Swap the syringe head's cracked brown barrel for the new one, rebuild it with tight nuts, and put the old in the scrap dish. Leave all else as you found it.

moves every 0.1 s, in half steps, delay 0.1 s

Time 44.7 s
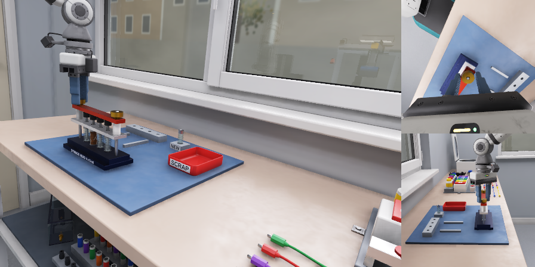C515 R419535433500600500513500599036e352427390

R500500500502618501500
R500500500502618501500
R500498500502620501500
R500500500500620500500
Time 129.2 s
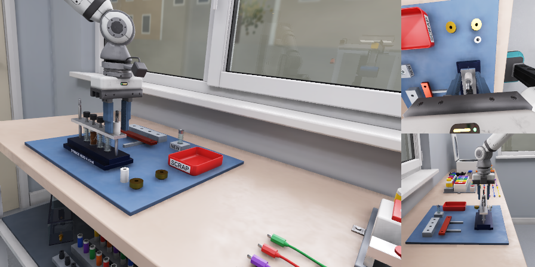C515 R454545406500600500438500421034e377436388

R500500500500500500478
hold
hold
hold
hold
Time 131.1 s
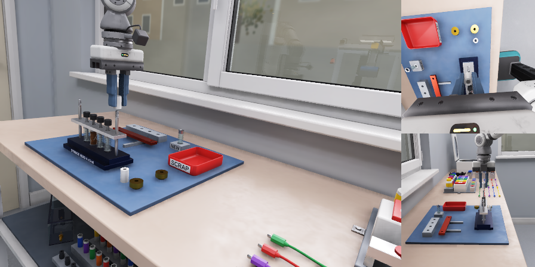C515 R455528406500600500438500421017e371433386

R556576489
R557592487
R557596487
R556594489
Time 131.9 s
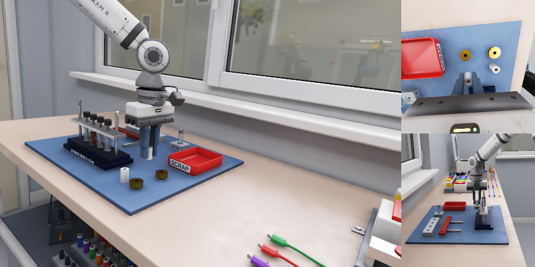C515 R475559401499600500438500421017e398450388

R501526498
R500508500
hold
hold
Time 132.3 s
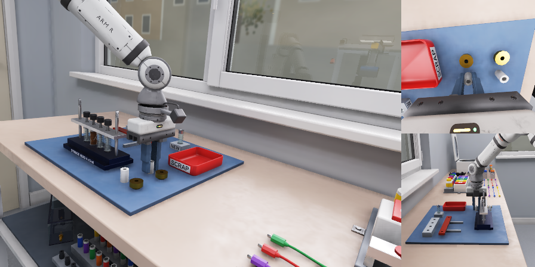C515 R476566401500600500438500421017e401453388

R499500502500500500517
hold
hold
hold
hold
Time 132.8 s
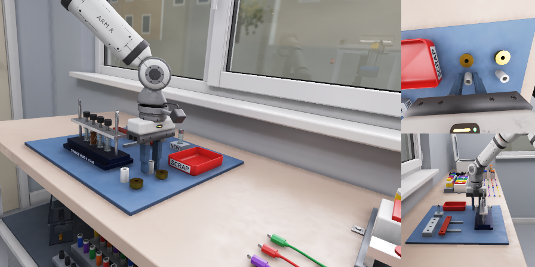C515 R476566401500600500438500421028e401453389

hold
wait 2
R500474500
R498446499
R487418505
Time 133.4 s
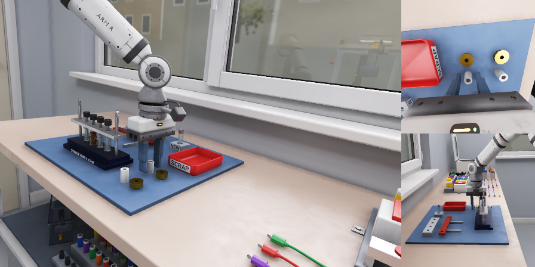C515 R476563401500600500438500421034e401453388

R472408509
R455402516
R445404518
R440404520
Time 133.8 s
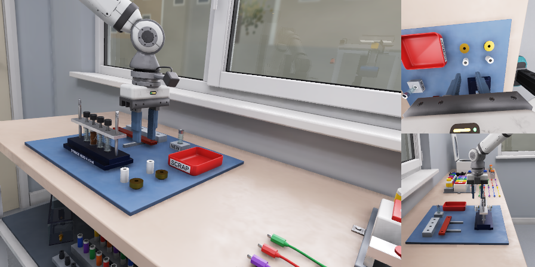C515 R470545404500600500438500421034e390444388

R436412523
R426442527
R416482529
R426522527
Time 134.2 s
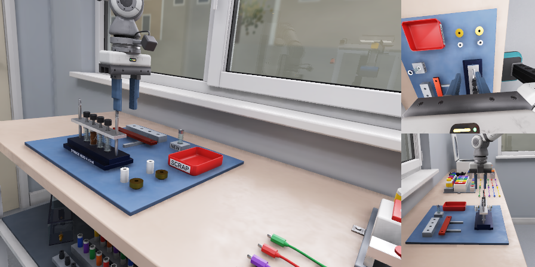C515 R456531408500600500438500421034e375435387

R447540519
R473534510
hold
hold
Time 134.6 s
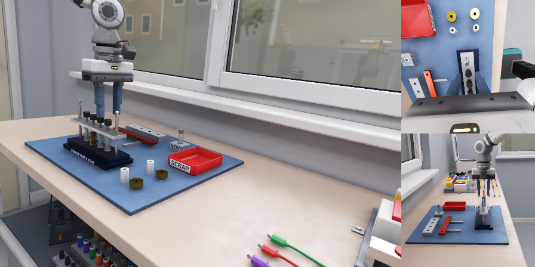C515 R446537412500600500438500421034e368432388

hold
hold
R500524500
R500546500
R500544500
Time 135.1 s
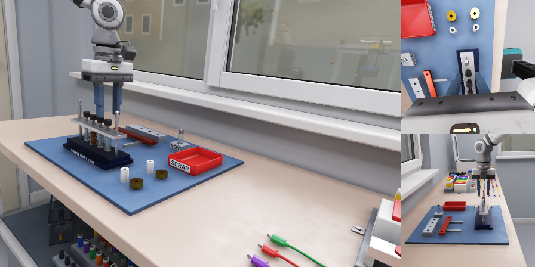C515 R446538412500600500438500421034e369432388

R500520500
hold
hold
hold
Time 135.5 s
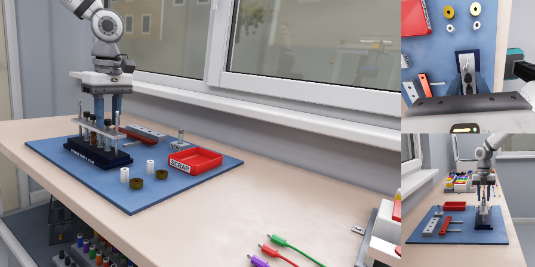C515 R446544412500600500438500421034e372433389

R500500500500500500478
hold
hold
hold
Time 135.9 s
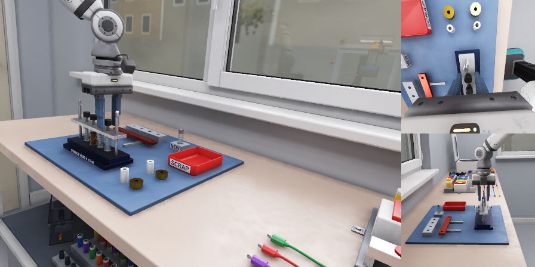C515 R446544412500600500438500421025e372433389

hold
hold
hold
R500500500500500500494
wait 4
R499478502
R499456502
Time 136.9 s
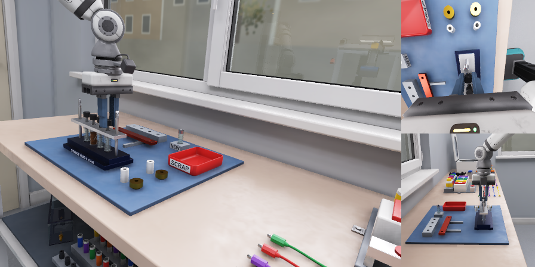C515 R446544412500600500438500421017e372434389

R499440502
R498438499
R498436499
R502438505
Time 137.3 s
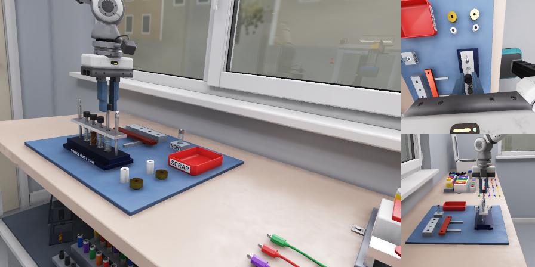C515 R446532412500600500438500421017e367431388

R513458533
R527482566
R537506590
R541520601
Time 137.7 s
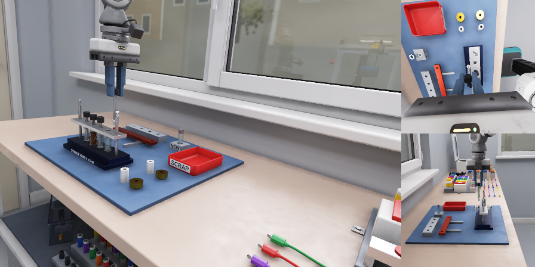C515 R450525420500600500438500421017e367432389

R541528605
R543530606
R543528606
R543528606
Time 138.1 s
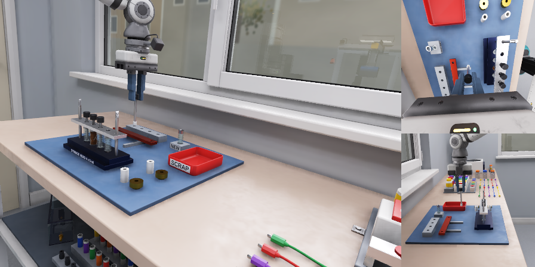C515 R458530441500600499438499421017e378439400

R543528606
R542528604
R535524589
R528518573
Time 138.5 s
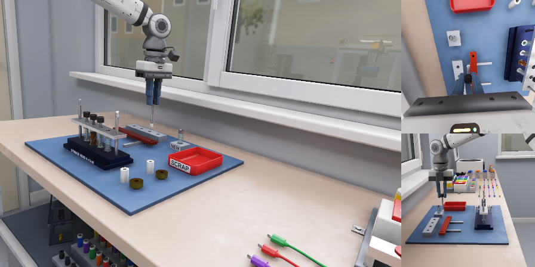C515 R466536462500600499438499421017e389450413

R516510541
hold
hold
hold
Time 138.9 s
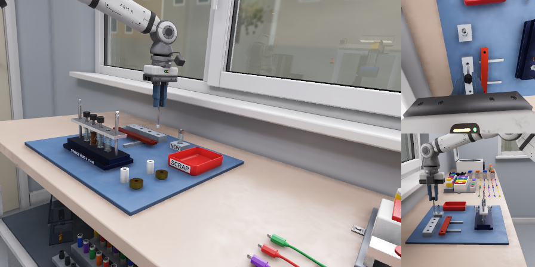C515 R469538469500600500438500421017e394458419

R500500500
R502510501
R504526502
R504536502
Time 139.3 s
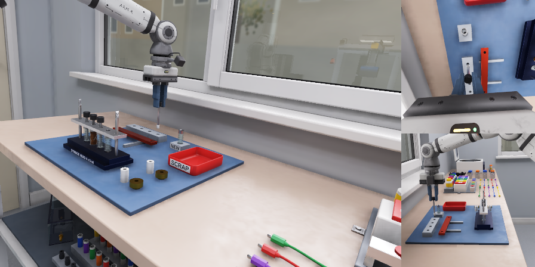C515 R469539469500600500438500421017e394458419

R502534501
R500528500
R500528500
R501528498
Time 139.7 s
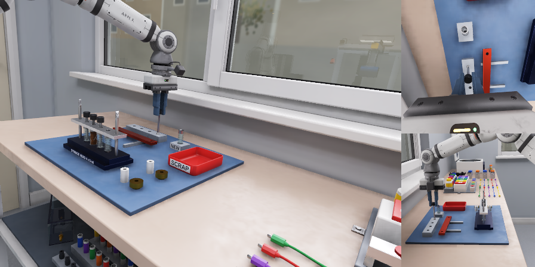C515 R470546470500600500438500421017e395460420

R501520498
R501510498
R500504500
R500502500
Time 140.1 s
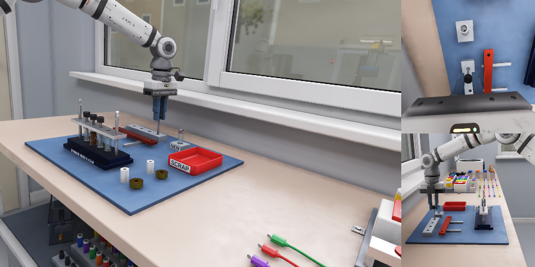C515 R470549470500600500438500421017e396461420

hold
hold
R500502500500500500517
hold
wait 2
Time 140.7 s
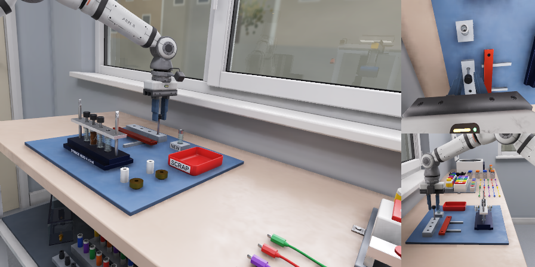C515 R470550470500600500438500421031e396461420

hold
hold
hold
hold
